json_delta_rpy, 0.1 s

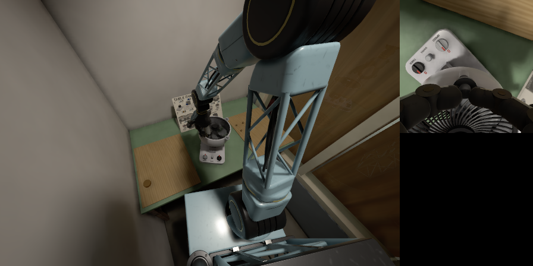R 538 97 1039, 3 1 -100, 86 50 2, 7, tips 0 -17 158, 30 95 176, 0 13 161, -30 95 176. Base. Camera 16 191 1700, 61 -10 -78, -16 -99 0

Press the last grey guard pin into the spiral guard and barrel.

{"arm": {"position": {"x": 0.0, "y": 0.1, "z": -3.9}, "grip": 0.00}}
